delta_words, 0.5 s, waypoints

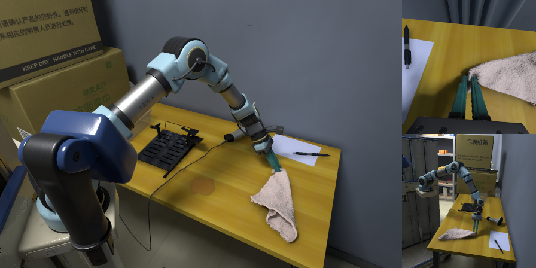R 278 665 704, 50 82 -30, -50 -1 -87, 8. Camera 695, -2 57 82, 100 3 0

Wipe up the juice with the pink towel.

R right 2 away 2 ccw 1 open 32
